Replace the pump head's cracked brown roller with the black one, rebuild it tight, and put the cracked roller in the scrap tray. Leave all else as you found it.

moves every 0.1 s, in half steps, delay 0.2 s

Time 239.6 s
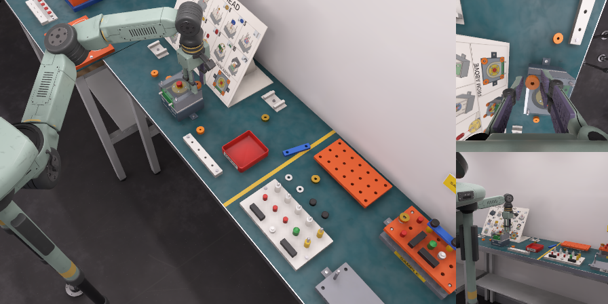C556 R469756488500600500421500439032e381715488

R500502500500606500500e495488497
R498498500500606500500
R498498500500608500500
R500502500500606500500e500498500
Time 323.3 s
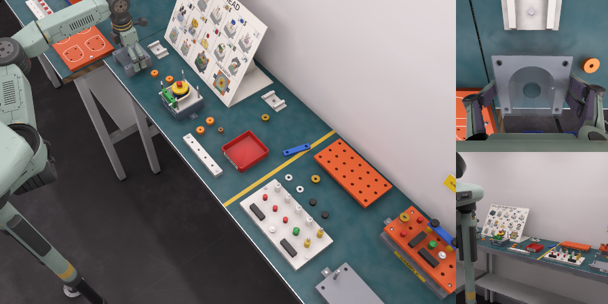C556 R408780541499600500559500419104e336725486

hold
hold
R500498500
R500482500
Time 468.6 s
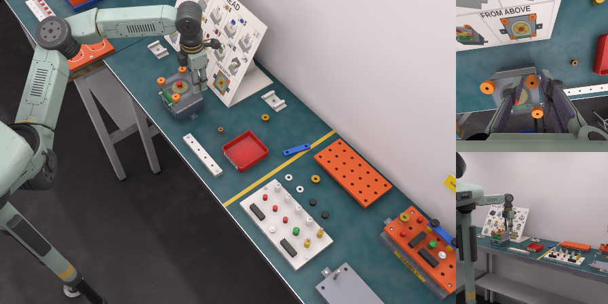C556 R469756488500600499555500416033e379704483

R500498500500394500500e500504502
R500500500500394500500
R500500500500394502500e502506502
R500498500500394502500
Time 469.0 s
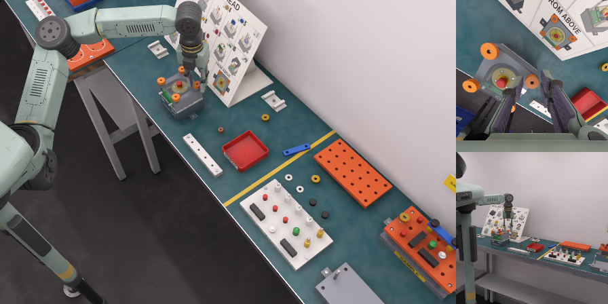C556 R469756487500600500598500482033e379705484

R500500500500394500500e499488496
R500500500500392500500e498496498
R500500500500402500500e500506502
R500500500500440500500
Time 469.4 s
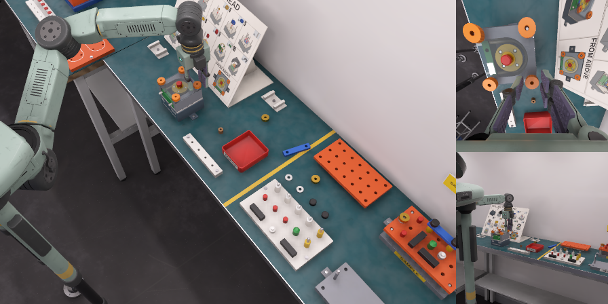C556 R469756488500600500580500560033e379704483

R500500500500480500500
hold
hold
R500500500500500500482
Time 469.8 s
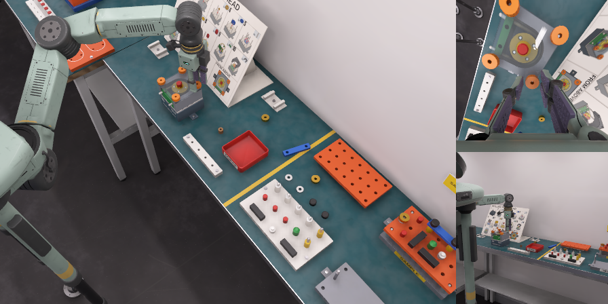C556 R469756488500600500544500590033e379705483

hold
hold
hold
hold
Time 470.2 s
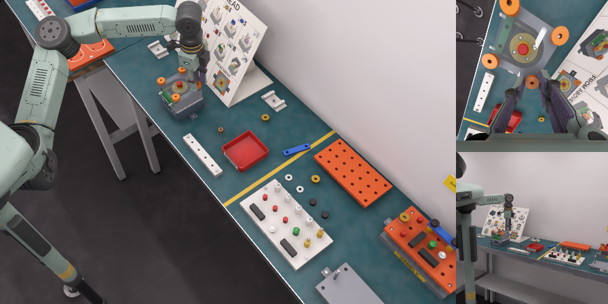C556 R469756488500600500544500590024e379705483

hold
hold
hold
R500500500500508500500
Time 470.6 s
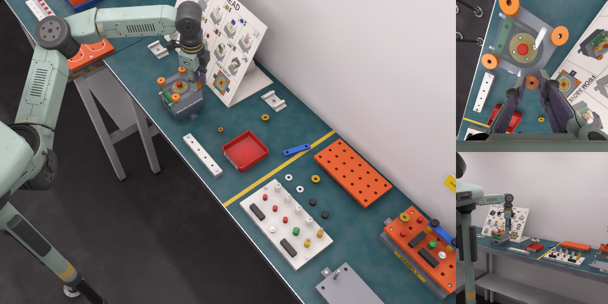C556 R469756488500600500544500590024e379705483

R500500500500546500500
R500500500500586500500
R500500500500604500500
R500500498500608500500
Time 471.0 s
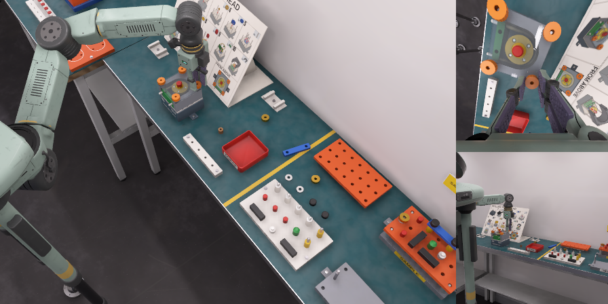C556 R469756488500600500564500577023e380705484

R500500498500606500500
R500500498500610500500
R500500498500610500500e506530509
R500500498500606500500
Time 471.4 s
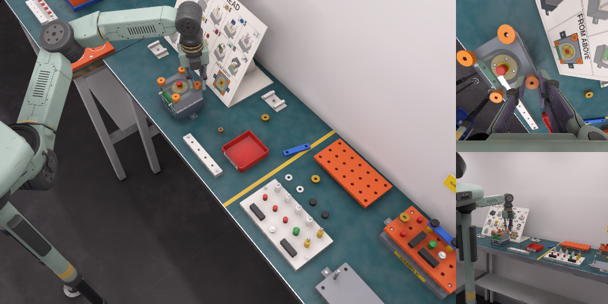C556 R469756488500600500600500506023e380710485

R500500498500608500500
R500500498500606500500e500502500
R498500500500610500500e498492498
R498500500500606500500
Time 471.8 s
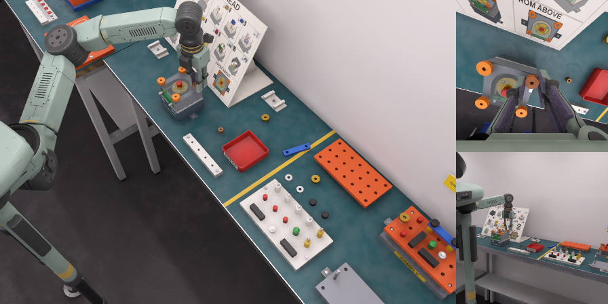C556 R469756488500600500573500431023e381715487

R498500500500608500500
R500500498500608500500e502498500
R500500500500608500500e497488496
R498500500500610500500
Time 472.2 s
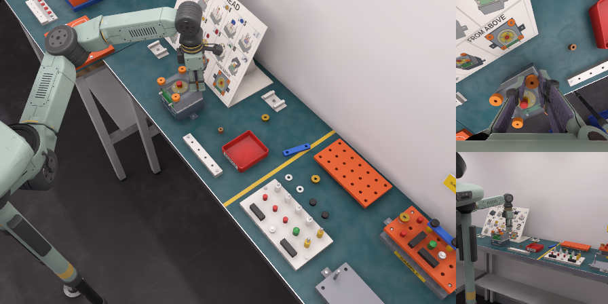C556 R469756488500600500500500400023e381716487

R498500500500608500500
R498500500500608500500e496492499
R500500500500608500500
R500500500500608500500
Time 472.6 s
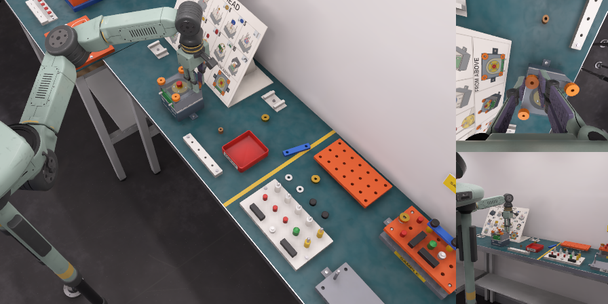C556 R469756488500600500427500432023e381716487

R500500500500608500500e502508502
R498500500500606500500e495488497
R498500500500606498500
R500500500500606498500
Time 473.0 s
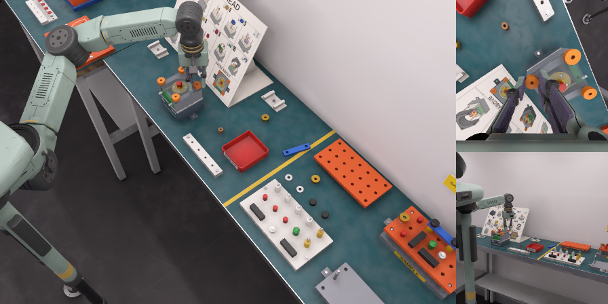C556 R469756488500600500400500508023e382716487

R500500500500608500500
R500500500500600500500
R500500500500560500500
R500500500500520500500
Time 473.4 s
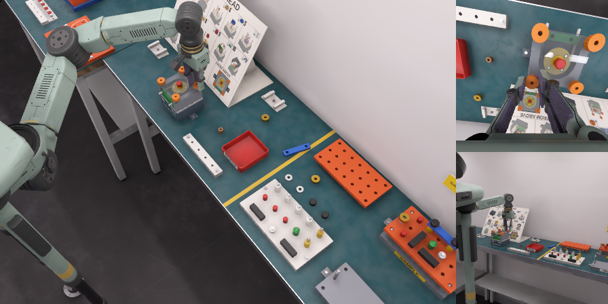C556 R469756488500600500437500578023e382717487

hold
hold
R500500500500500500510
R500500500500500500509
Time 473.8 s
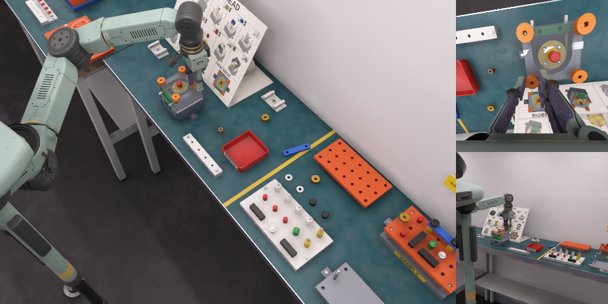C556 R469756488500600500452500588023e382718487

hold
hold
R500500500500492500500e498490498
R500500500500454500500e489460492
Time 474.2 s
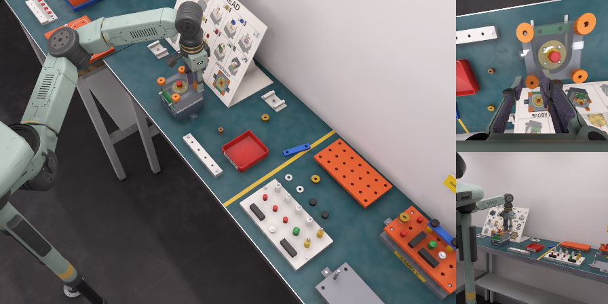C556 R469756488500600500452500588033e382718487

R500500500500414500500
R500498500500396500500
R500500500500394500500
R500500500500394500500e497490496
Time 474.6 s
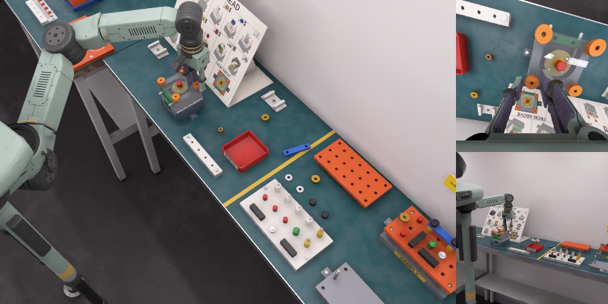C556 R469756487500600500419500559033e381712486

R500500500500392500500
R500500500500392500500
R500498500500394500500
R500500500500394500500
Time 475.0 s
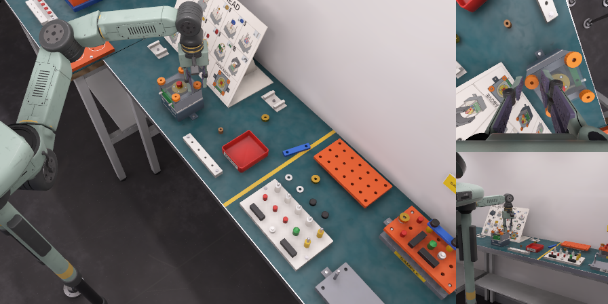C556 R469756488500600500402500480033e380709485

R500500500500392500500
R500500500500394500500e498494498
R500500500502394500500e499512504
R500502500500392500500
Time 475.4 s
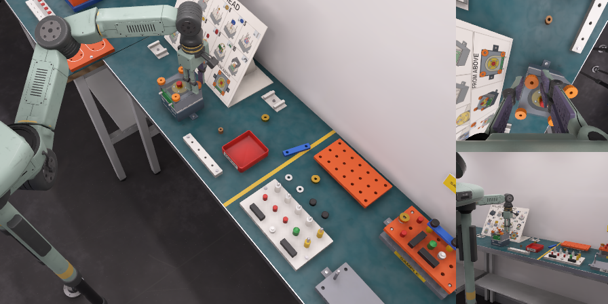C556 R469756487500600500447499415033e380704483

R500500500500392500500e500500500
R500498500500392500500e500504502
R500500500500396500500
R500500500500394500500e500502502
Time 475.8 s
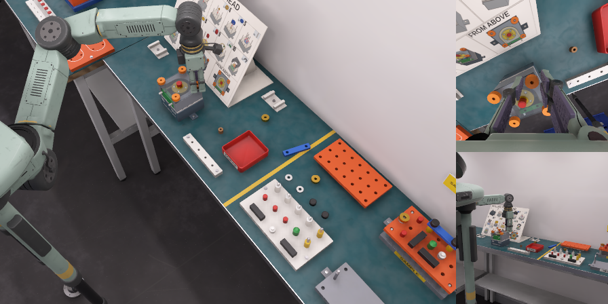C556 R469756487500600500526500403033e379705483

R500498500500392500500
R500502500500392500500e500500500
R500500500500394500500e500508502
R500500500500392500500
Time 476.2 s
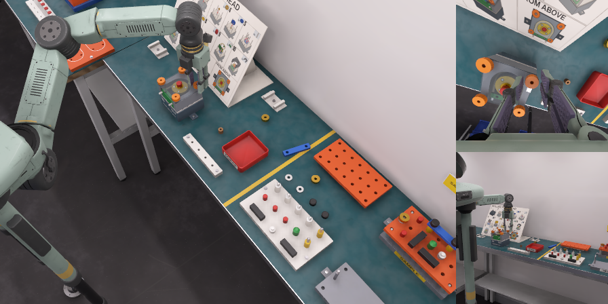C556 R469756488500600500588500453033e379705483

R500500502500394500500e500500500
R500498500500394500500e501506504
R500500500500394500500
R500500500500392500500e502496498
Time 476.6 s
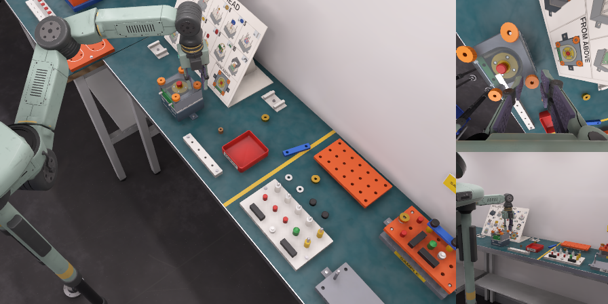C556 R469756488500600500595500532033e379705483

R500500500500402500500e502508502
R500502500498438500500
hold
R500498500500496500500
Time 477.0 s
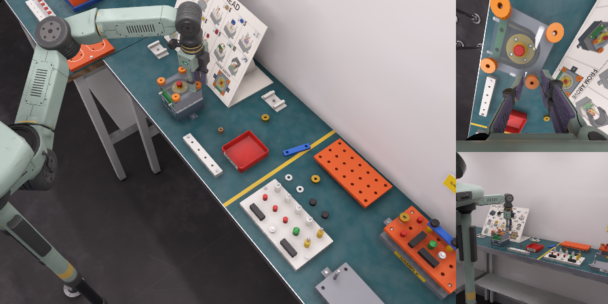C556 R469756488500600500548500588033e379705483

R500500500
hold
hold
hold
R500500500500500500482
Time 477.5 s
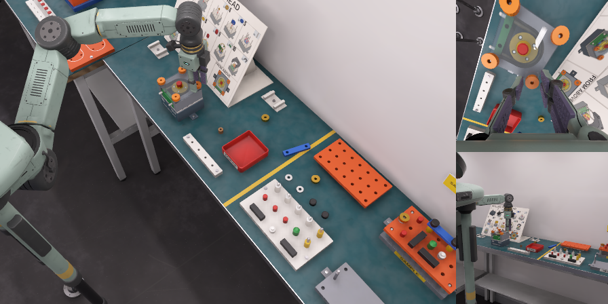C556 R469756488500600500543500590033e379705483

hold
hold
hold
hold
hold
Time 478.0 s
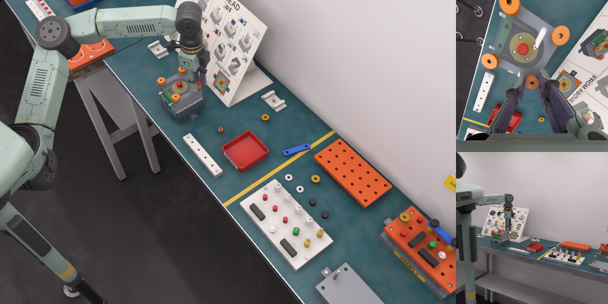C556 R469756488500600500543500590024e379705483

hold
hold
R500500500500526500500
R500500500500568500500
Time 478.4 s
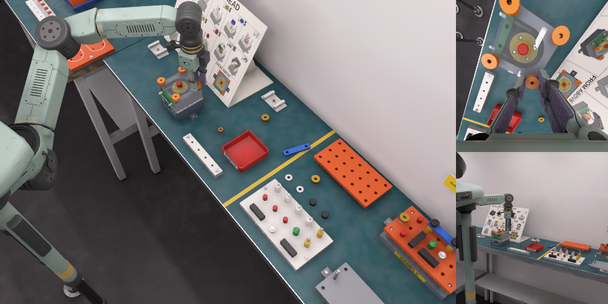C556 R469756488500600500543500590023e379705483

R500500500500596500500
R500500500500606500500
R500500500500608500500
R500500500500608500500
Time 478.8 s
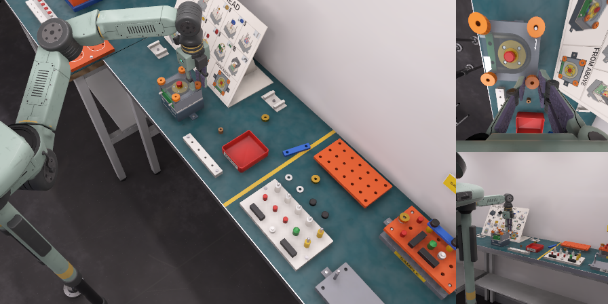C556 R469756488500600500584500555023e380708484

R500500500500608500500
R500500500500608500500
R500500500500608500500e505526507
R500500498500606500500
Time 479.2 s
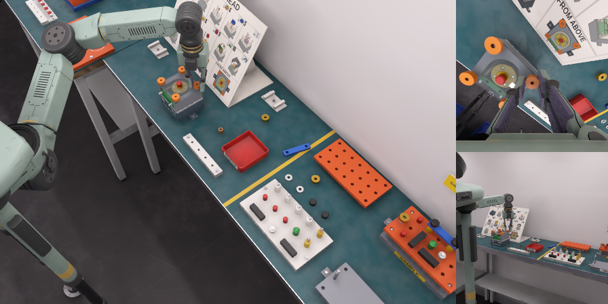C556 R469756488500600500597500475023e380712486

R500500498500608500500e500500500
R500500498500608500500e498492498
R500500498500608500500
R500500498500608500500
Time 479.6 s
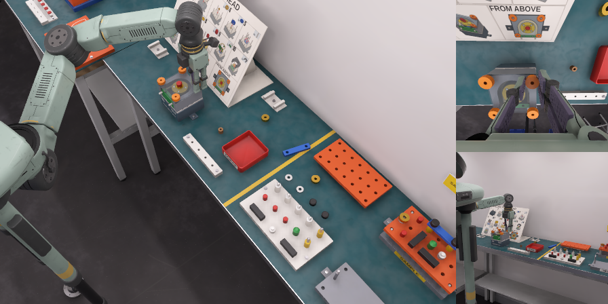C556 R469756488500600500549500413023e381715487

R500500498500608500500e500492498
R500500498500610500500
R498500498500608500500
R498500498500608500500e500498500
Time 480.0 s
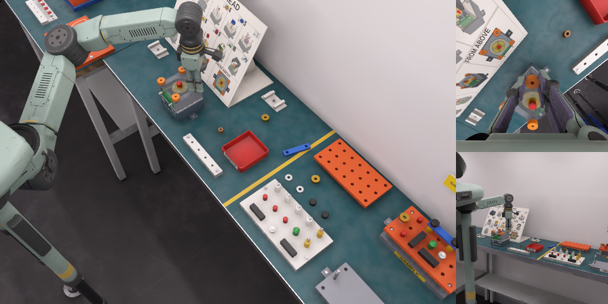C556 R469756488500600500470500405023e381715487

R498500498500608500500e497484496
R498500498500608500500
R498500500500608500500
R498500500500608500500e500506502
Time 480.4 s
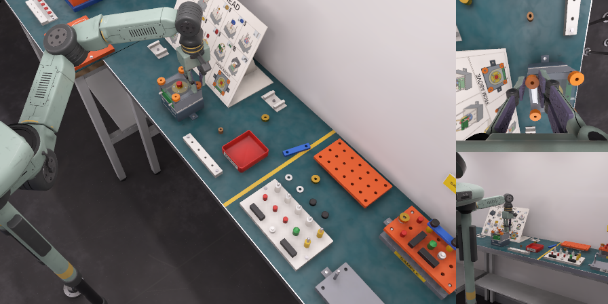C556 R469756488500600500409500458023e381715487

R498500500500606500500e495486497
R498500500500608500500
R498500500500604500500
R498500500500606500500
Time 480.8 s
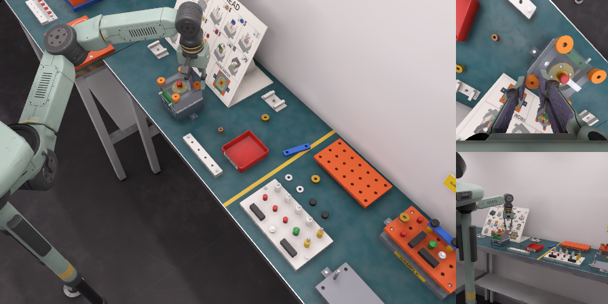C556 R469756488500600500408500538023e381715487

R498500500500584500500
R498500500500540500500
hold
hold
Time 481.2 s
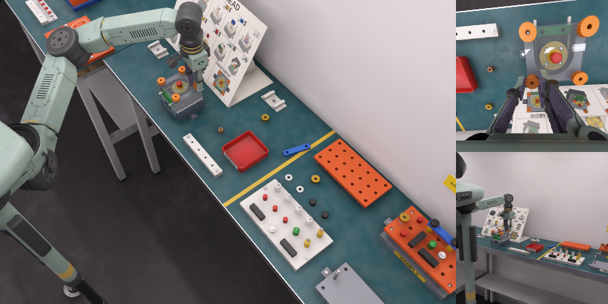C556 R469756487500600500451500587023e382718487

R500500500500500500510
R500500500500500500509
hold
hold
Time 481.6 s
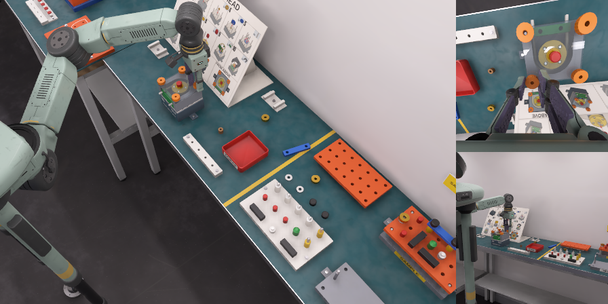C556 R469756487500600500453500588026e382718487

R500500500500492500500e498490498
R500500500500454500500e491464491
R500498500500414500500
R500498500500394500500
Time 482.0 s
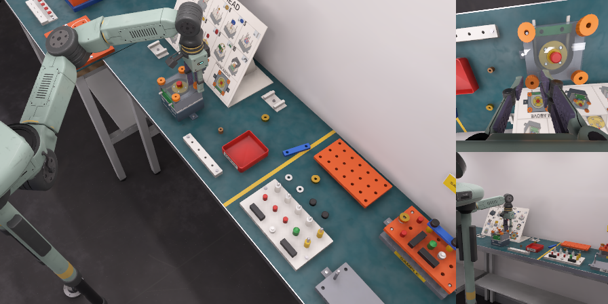C556 R469757487500600500447500585032e382717487

R500500500500392500500
R500500500500394500500e497488496
R500500500500394500500
R500500500500394500500
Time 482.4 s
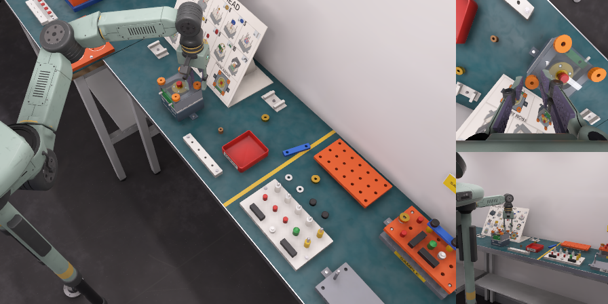C556 R469756487500600500402500521032e380710485

R500500500500392500500
R500500500500392500500
R500500500500392500500e497486494
R500498500500392500500e498504502
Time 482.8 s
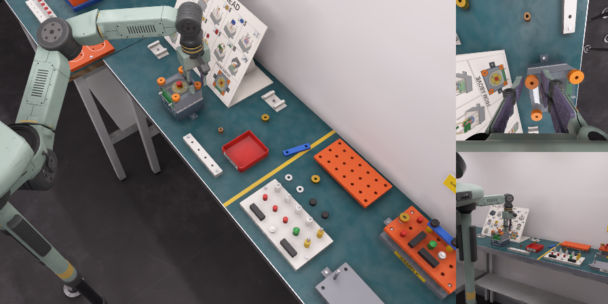C556 R469756487500600500417500444032e380707484

R500500500500394500500e499510504
R500500502500394500500
R500500500500394500500e496502501
R500498500500392500500e498504502
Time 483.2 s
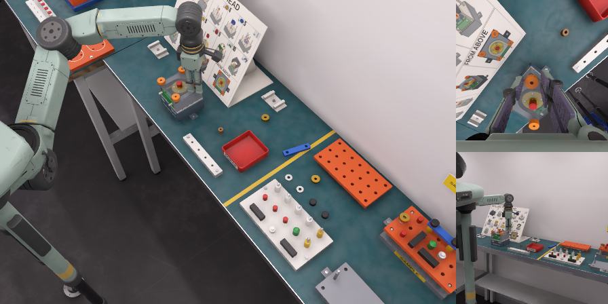C556 R469756487500600500485500401032e380706484

R500502500500394500500
R500500500500392500500e500500500
R500500500500390500500
R500500502500392500500e500496498
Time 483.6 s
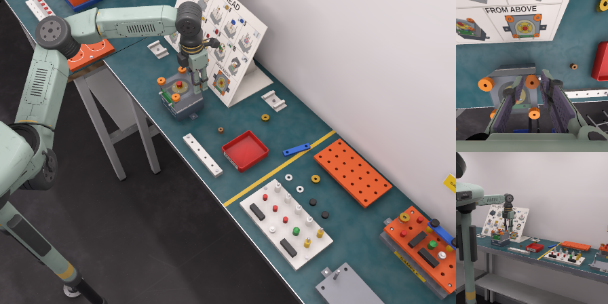C556 R469756488500600500561500421032e379705483

R500498500500394500500e500506502
R498500498500390500500
R500502500500390500500e500504502
R500500500500394500500e503508504
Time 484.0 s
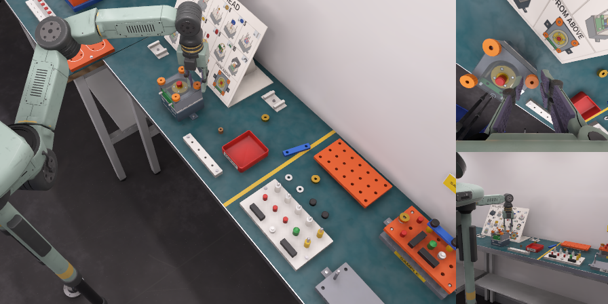C556 R469756487500600500600500492032e379705484

R500500500498394500500
R500500500500394500500e502494498
R500498500500402500500e502504502
R500502500498440500500
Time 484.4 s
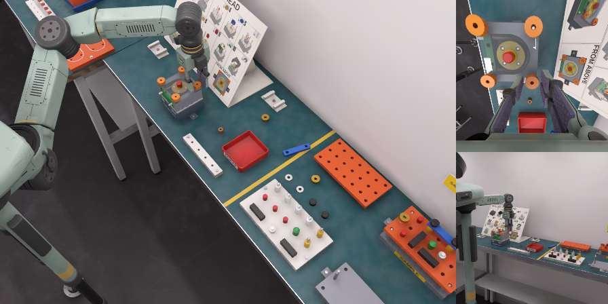C556 R469756488500600500573500568032e379705483

R500500500500478500500
hold
hold
R500500500500500500482
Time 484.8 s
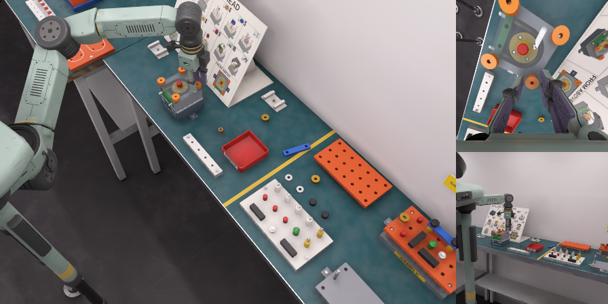C556 R469756487500600500543500590033e379705483

hold
R500500500
hold
hold
